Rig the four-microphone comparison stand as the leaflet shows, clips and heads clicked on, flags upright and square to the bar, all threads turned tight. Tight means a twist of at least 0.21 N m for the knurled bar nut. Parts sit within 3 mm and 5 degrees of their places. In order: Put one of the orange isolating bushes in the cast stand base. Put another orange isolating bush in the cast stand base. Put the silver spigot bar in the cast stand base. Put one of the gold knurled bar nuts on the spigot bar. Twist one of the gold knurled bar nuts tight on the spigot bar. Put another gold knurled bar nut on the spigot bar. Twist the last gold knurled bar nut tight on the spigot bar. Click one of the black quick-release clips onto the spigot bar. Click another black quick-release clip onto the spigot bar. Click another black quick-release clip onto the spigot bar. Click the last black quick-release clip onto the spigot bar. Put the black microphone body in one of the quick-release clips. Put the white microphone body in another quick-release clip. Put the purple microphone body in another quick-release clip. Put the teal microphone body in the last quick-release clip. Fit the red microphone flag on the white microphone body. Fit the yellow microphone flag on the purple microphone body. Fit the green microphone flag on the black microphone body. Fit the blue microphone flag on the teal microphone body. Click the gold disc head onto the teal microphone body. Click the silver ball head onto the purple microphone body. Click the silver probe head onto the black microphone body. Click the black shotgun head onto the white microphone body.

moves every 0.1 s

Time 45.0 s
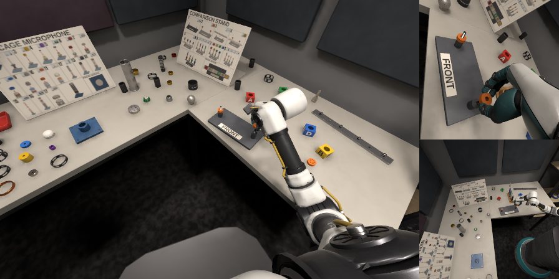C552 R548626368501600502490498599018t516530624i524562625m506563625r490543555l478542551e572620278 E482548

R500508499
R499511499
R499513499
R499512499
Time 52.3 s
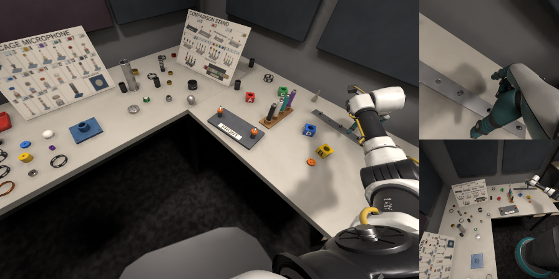C552 R658635375501600500583499556071t515488623i516605624m506543575r490540566l478539560e600588288 E482548

Rt500506501i499495501
Rt500515501i499488502m500500499
Rt500515499i500488501
Rt500513495i500493499
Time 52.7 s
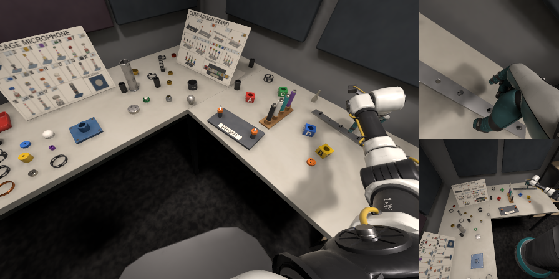C552 R658635375501600500583499556049t515503624i515591627m506543574r490540566l478539560e600588288 E482548

Rt500511488
Rt501511484i500493489
Rt500505491i501489483
Rt500504493i501490484
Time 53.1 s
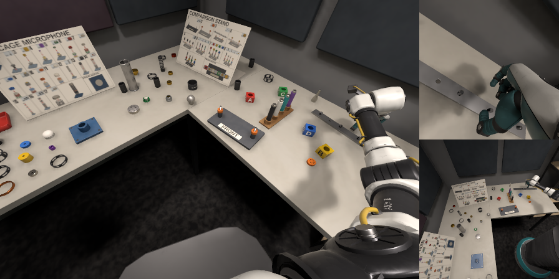C552 R658635375501600500583499556033t516514609i516580613m506543574r490540566l478539560e600588288 E482548

Rt500504497i500501503
Rt500502498i499502502
Rt499501501i500498497
Rt499503501i501491491m500500498r500500498l501501498
